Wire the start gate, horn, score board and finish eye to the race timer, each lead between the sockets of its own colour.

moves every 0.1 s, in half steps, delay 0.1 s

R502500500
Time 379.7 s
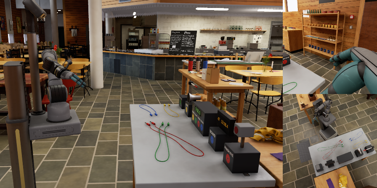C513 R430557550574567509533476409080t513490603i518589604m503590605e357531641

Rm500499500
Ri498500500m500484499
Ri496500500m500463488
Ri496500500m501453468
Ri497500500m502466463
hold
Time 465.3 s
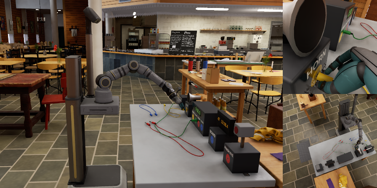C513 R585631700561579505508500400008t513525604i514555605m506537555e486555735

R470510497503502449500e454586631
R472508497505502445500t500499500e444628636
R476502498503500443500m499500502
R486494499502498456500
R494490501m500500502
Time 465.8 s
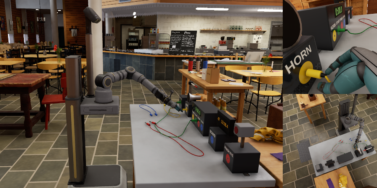C513 R580633699584555506507500400009t513523604i513555605m505536561e476576758

hold
hold
hold
hold
R500502498t500502500i500498500
Rt500504500i500496500
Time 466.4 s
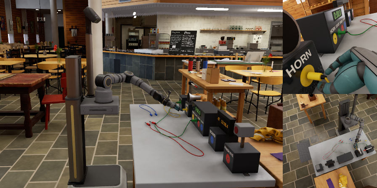C513 R580632699586550506507500400009t513523604i513555605m506536562e475581760

Rt500504500i500496500
Rt500504500i500496500
Rt500504500i500496500
Rt500504500i501496500
Rt500504500i501495500
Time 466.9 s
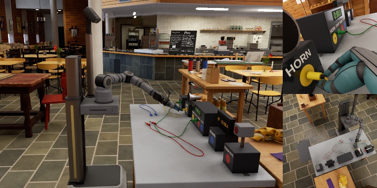C513 R580632699586550506507500400001t513529604i513549605m506536562e475581760

Rt500504500i501495500
Rt500505500i499500500
R502500498t500505500
Rt500506499
Rt500507499i500499499
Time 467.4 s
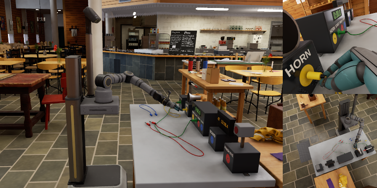C513 R580632699586550506507500400000t512532605i513550606m506536562e475581760

hold
R502498500t501504499i501496499
R506498499t502508497i502489497m500500499
R508498499t502511496i502486496m500500497
Rt502511495i502486495
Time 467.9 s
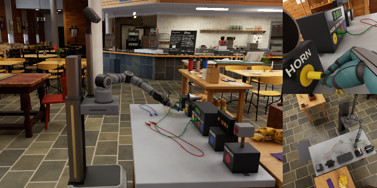C513 R580632699586550506507500400000t512535605i513549606m506536561e475581760

R506498501500500500500t502513494i503485494m500500497
Rt502515494i503483493m500500497
Rt502517493i503481492
Rt503519492i504479491m500500497
Rt503521490i504477489
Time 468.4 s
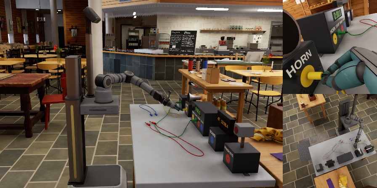C513 R580632699586550506507500400000t512537604i515548606m506536557e475580760

Rm500500497
R506500501
R506500503m500501498
R513502507
R519502508m500501499
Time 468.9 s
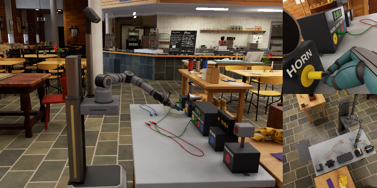C513 R581632700586550506507500400000t512540603i514546605m506537553e475581760

R523502508t503517492i504480490
R527500510
Rt504515493
hold
R515498509
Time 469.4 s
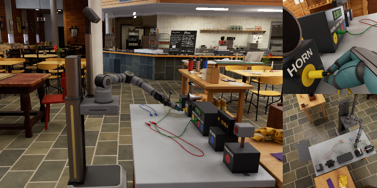C513 R582633700586551505506500400000t509541602i514545605m506538553e476581759

R507498505
R498498504
R492498505
hold
R494498501
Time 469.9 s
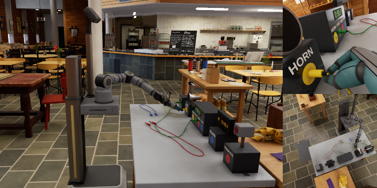C513 R581633700586550506507500400000t510541602i514546605m506538553e475581760

hold
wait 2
R500498500
R504500502
R512502503
R520502504t505512495i503483493
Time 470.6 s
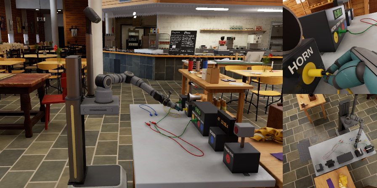C513 R581633700586550506507500400000t509541602i514546605m506538553e475581760

R525502506t505510496i503485494
R529500505t506512495i503484493
R527502506t506515493i503482491
Ri504480490
R511496507
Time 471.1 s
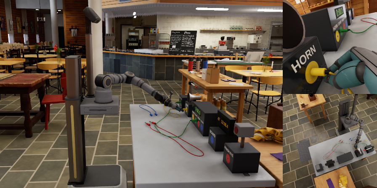C513 R584634700586550505506500400000t508543602i515545605m506538552e477582758

hold
R507492507
R507492505
R506492501
R506494501
R506496503
R505496506
R496496504
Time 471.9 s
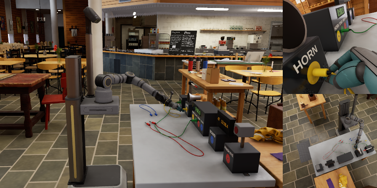C513 R584634700586550506506500400000t507543601i514545605m506538552e477582758

R488496503
R480494502
R474494500
R476494500
R482494500
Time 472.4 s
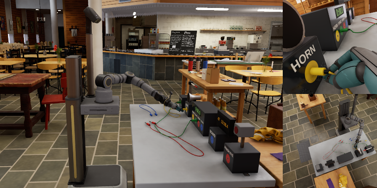C513 R582634701586550506507500400000t508543602i514543604m506538552e475582760

Rt507514493i503483491
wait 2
R498498498t507511495i502487493m500500501
R498498500t506497500i500498498m500500503
R498500500t505482503i498512501m500500505
Rt505479503i498516502m500499505
Rt504482502
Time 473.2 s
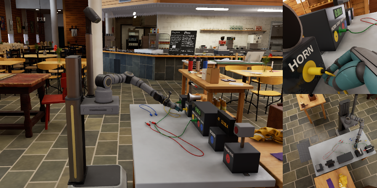C513 R581634701586550506507500400000t510533603i514548604m506538556e475582760

R502498498m500500502
R498492498m500500502
R492484499t500499500
R476470498m499500502
R462456500500496504500
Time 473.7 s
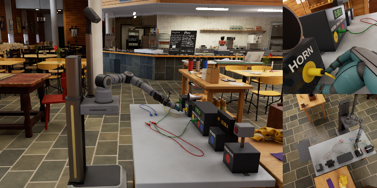C513 R580632701586550506507500400015t513520604i513558606m506537560e474580761

R452448506499486512500m500500502e475408508
R450448521496470524500
R458456540491452537500
R467464557488434543500
R476472569484422546500
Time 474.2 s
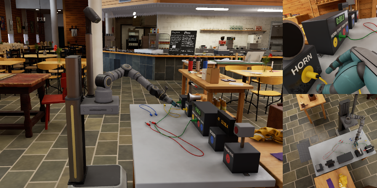C513 R571624705577562518523499403015t513520604i513558606m505537562e470557758

R479476576480414542500
R482480582477408536500e492392396
R482484586477406528500e493418404
R480490590478404520500e499446424
R478496592481402514500e505470445
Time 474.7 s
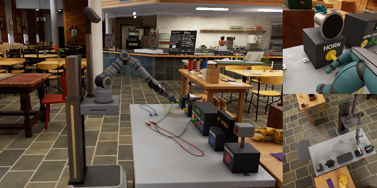C513 R566621721539582542573500432015t513520604i513558606m506537562e469536740

R476504593489400507500e515494466
R476514593494400505500
R476522591502402502500
R478528586510406501500
R481528572514420503500
